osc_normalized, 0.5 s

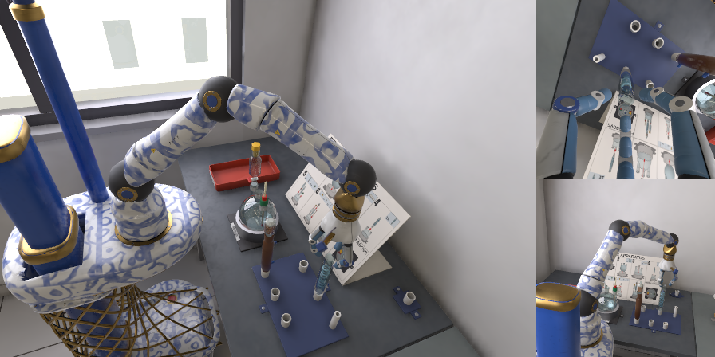R 499 -306 220, -1 0 -100, -1 100 0, 46, tips 0 -31 147, 26 15 147, -27 15 146. Camera 138 -691 881, 30 69 -65, 94 -35 7

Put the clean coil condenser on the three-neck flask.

[0.003, 0.000, -0.090, 0.000, 0.000, 0.000, 0.36, 0.000, 0.000, 0.000, 0.000, 0.000, 0.000, 0.000, 0.000, 0.000]
